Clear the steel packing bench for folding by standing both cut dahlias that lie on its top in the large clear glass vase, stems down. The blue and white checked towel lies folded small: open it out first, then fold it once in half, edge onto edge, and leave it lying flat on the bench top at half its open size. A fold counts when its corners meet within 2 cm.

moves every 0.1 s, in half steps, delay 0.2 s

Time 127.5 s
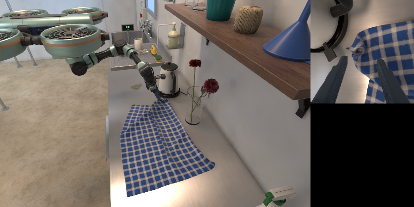C538 R505677498530590531507530405050e445609540

R479492395484532512504
R479498390487530510500
R479506387490528506503
R483512390490526503500
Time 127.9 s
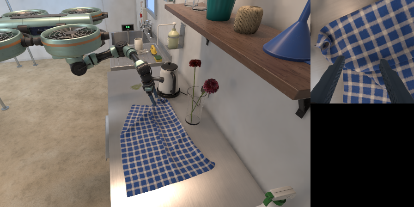C538 R500674477526596512482517403060e447610534

R484514392492526502503
R484516392494524501500
R486516391495524499504
R486518391495524499500
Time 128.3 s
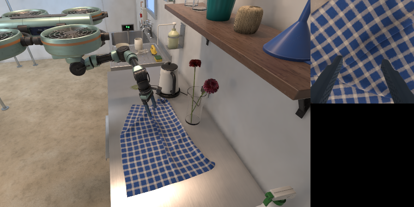C538 R496676452524597501461510408066e451613521

R484516392494524501503
R485516393494524501500
R485516393493524500503
R484516392493524500500
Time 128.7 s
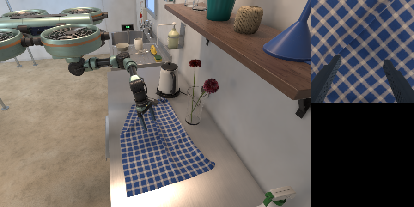C538 R493679428523597493445506417073e453617503

R484516392493524500503
R484516392493524500500
R484520396493522500500
R489532424496516500500
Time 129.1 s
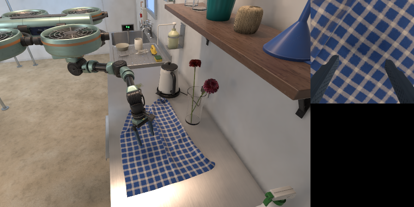C538 R489683404520597484431503428079e449622484

R494542453497510499500
R500530479
R501510495499502498500
hold
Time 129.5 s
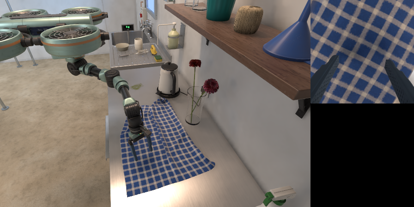C538 R487690387517596479422500437079e441627468

hold
R500516500
R500532500
R500532500
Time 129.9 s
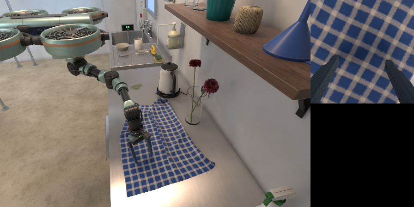C538 R487691386518596479422501438079e441628467

R502522499
R500512500
hold
R500506500
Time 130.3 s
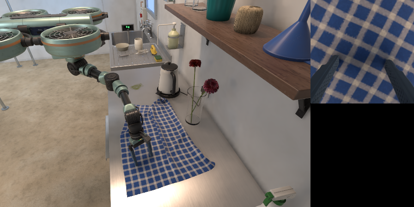C538 R487697386518596478422500438079e441631466

hold
R499506498500500500500
R498506488496500498500
R492506474494502494500
R488506463491502492500
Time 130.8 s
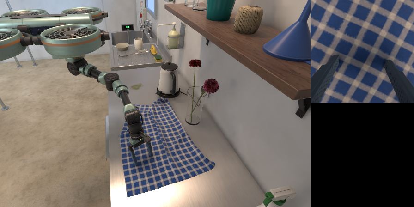C538 R487697386518596478422500438079e441631467

R486506455488502491500
R483506450488502491500
R481506446488502491500
R482506448488504491500
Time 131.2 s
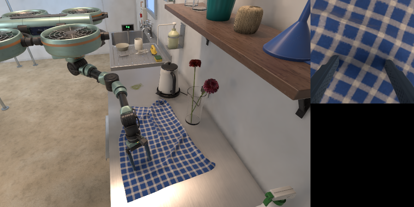C538 R485697379523593471421500439079e440631466

R484506452491504492500
R487506457492502493500
R490502467
R491480484496500498500
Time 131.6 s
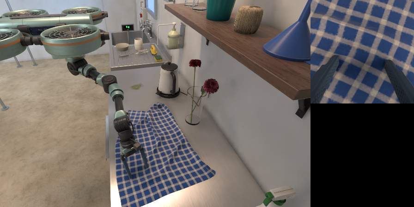C538 R482697368528588463420500440079e437633462

R494452497
R499436505
R496440505
R497464502
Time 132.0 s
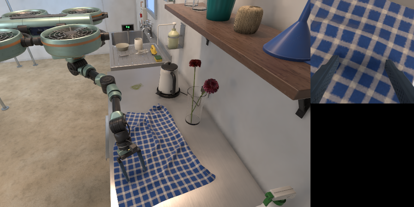C538 R480692364530586460420500440079e437631461

hold
hold
hold
R496496532507494508500
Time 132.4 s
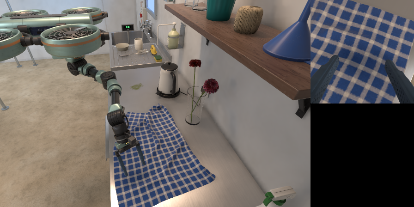C538 R479684365530586460420500440079e438626463

R492490567515488514495
R491484588517482518500
R487482597519480521496
R485482603520478523500
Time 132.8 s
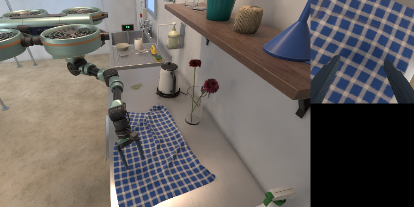C538 R478682374526591467424499435074e440624466

R485482603522478522496
R483482607522478522500e521488553
R482484609520476523497
R480488615516474521500
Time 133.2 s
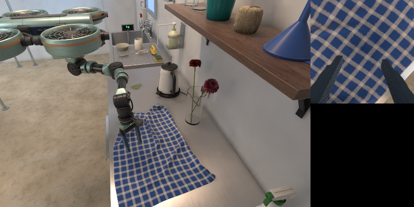C538 R475678396515598485436498424066e447619478

R477492617514474517496
R473496614510474513500
R471502611508474509497
R472506608506476506500
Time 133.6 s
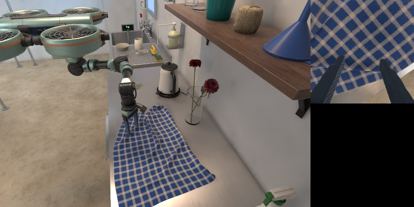C538 R470676421503600497451499413059e451617494

R473508605502476503497
R472510604501476502500
R471512602501476502500
R471512602501476502500e474508600
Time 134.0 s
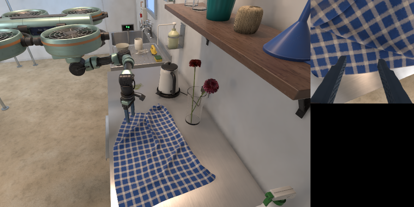C538 R464677445501600499468500405053e452616517

R472514596501476502497
R479530572501482502500
R488542544501490502500
R495530519
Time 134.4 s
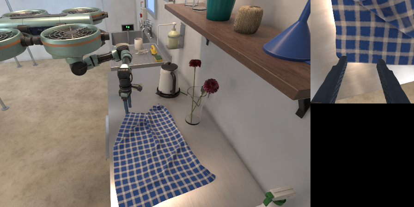C538 R458680466501600500486500401050e447617539

hold
hold
hold
R500502500500512500497
R498504501500524500495
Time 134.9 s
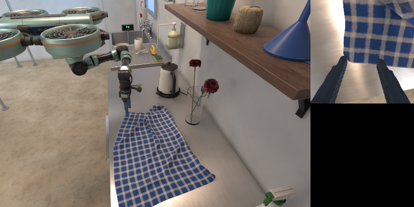C538 R457685470500600500488500401050e445620544

R497504502500538500500
R495504503501552497496
R495506503501566497500
R493508504500578500496
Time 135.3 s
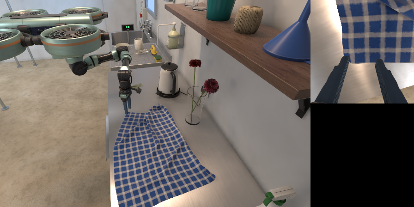C538 R457686470500600500471500404045e444620544

R493510504500586500500
R491510505502590499496
R490508503502588499500
R492508502500582500497e498512504
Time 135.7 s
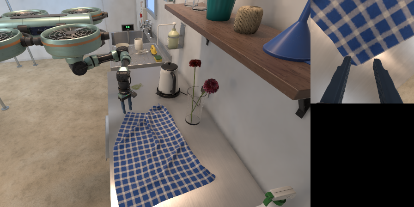C538 R455688471501600500424501435037e444622545

R495506503500570500500e498512504
R495508503500556500500
R497524502500538500500
R498540501500522500500
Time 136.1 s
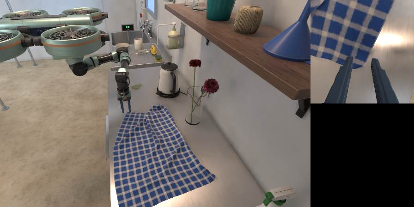C538 R454689471502600500401502490030e444624546

R500538500
R500528500500502500500
R500516500
hold
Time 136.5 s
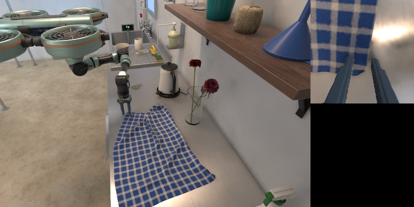C538 R453696472501600500400502510030e443627547

hold
R502502499500500500492
R506502499500500500485
R508502498
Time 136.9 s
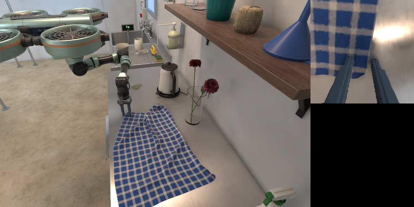C538 R453698472502600500401502510030e444628547

R509502500501500502492
R507502500
R506504499500498500495
R509504500
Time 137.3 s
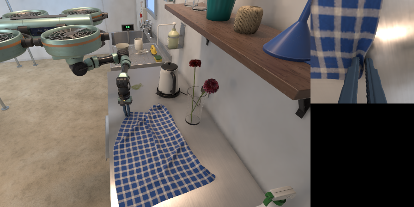C538 R455698472502600500401502510007e444628546

R509504500
hold
hold
hold
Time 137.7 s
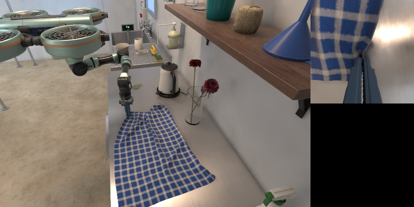C538 R456698471502600500401502510002e444628546

R491470500501492502500
R478442501503482505500
R446448503505474509500
R418472501506470510500
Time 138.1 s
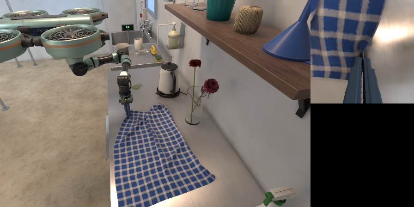C538 R455693471501600500400501506002e444626546

R412496499507472508500
R421514499506476506500e507508489
R439526498505482504500e509518488
R457528497502486503500
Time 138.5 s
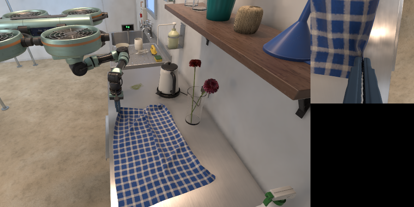C538 R438689472495600504401496485002e444622545

R478518499501492502500
R493506500
hold
hold
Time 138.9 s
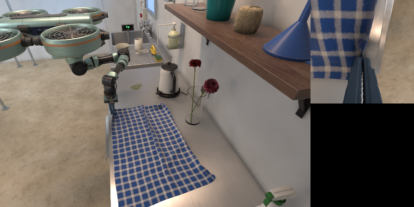C538 R431693471493600505403494477002e446625542

hold
R498508501
R496516500
R496512500
hold
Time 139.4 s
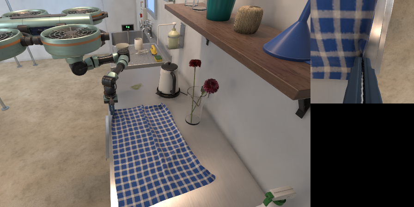C538 R430694471493600505403494477002e446625542

hold
hold
hold
R497502499500500500510
R494504497500500500514
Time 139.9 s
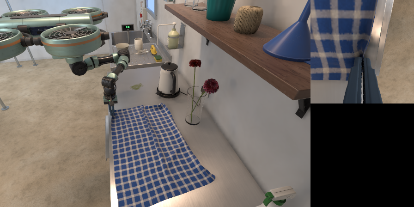C538 R430695471493600505403494477002e446626542

R489504497
R485502497
R474498494506500506500
R465488490511500512514
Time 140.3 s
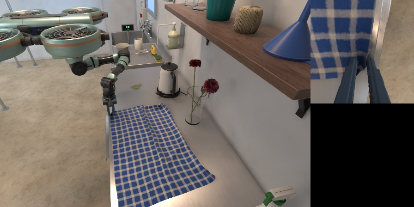C538 R428696471493600505403494477016e446626541

R480452493
R509422500501500502506
R552430514495500496500
R592454528491500489503
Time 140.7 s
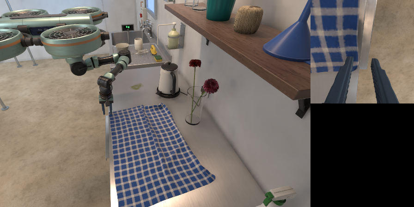C538 R424689469488599510403491477035e449624536

R610472536490500487500
R613482537490500487500e469508555
R611488538491500489500
R609492537495500491503
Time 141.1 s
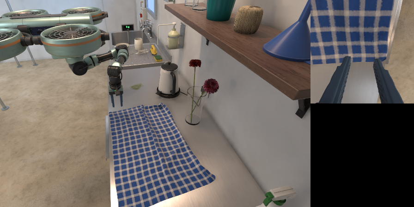C538 R443679475495600504403496477038e443619547

R603496535
R600498535499500498500
R599498536
R598498534
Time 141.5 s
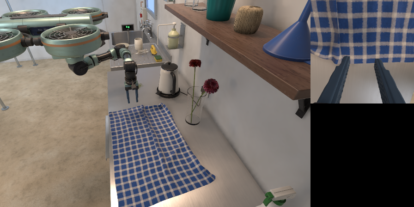C538 R466678483499600500403499477041e439621553

R598500534
R598500534501500497503
R598500534
R594502532
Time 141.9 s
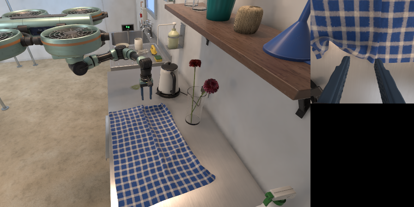C538 R488678491499600500403499477041e441621550

R570520522
R542536513
R522528506
hold
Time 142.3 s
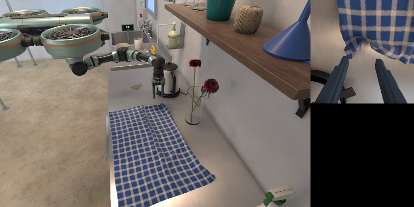C538 R505680497499600500403499477044e445622543

hold
hold
hold
hold
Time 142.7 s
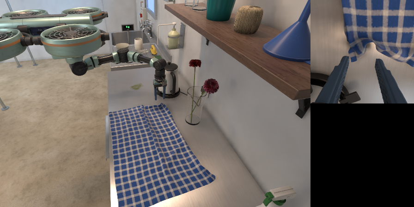C538 R507683498500600500403500477044e446623542

R502502503509508500494
R502506508518514499486
R504508511523518500500
R505510513525522500493
R505508513527522499500
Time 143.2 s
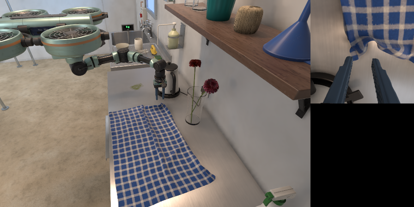C538 R508683499501600507402502482030e447622540

R505508513528522500492
R507508512528522500500
R507508512527522499494
R507508512527522499500
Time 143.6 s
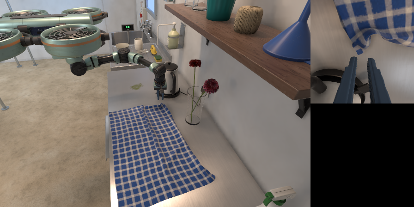C538 R509685502504596526400504499015e449621534

R507506512527522499491
R506506510529522498500
R508512509527522499500
R505530504519514501500
